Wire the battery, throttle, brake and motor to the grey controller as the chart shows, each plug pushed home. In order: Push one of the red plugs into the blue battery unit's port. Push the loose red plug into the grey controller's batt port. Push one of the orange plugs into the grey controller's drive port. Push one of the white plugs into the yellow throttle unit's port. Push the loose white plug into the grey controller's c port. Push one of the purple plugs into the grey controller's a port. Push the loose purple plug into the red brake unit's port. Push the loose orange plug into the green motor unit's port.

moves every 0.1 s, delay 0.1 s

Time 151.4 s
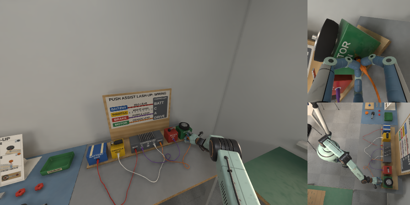C523 R581670448469540586513592463006t500495624i512507632m487505632e576588333 E481523

R500500501
hold
R499500502
hold
hold
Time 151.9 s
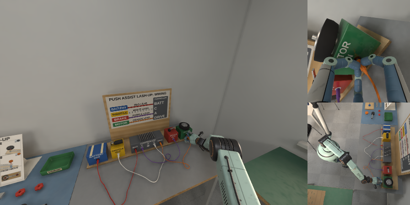C523 R581670447469540586514592463005t500495624i512507632m487505633e576588332 E481523

R500500500500500500500
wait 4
Rt500502500i489494492m512495492
Rt500501500i499499499m501499499
Rt500498500i502501500m498501500
R500501501t500496501i503502500m496502500
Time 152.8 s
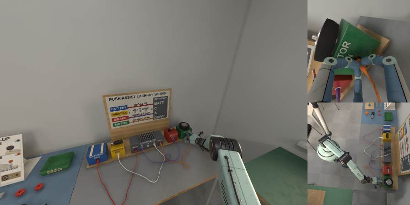C523 R581670447469540586514592462006t500495624i512506632m487505633e577588332 E481523

Rt500495501i503502500
Rt500497500m498502500
Rt500496502i502501500m499502500
Rt500495505i501501500m500502500
R500500498t500494506
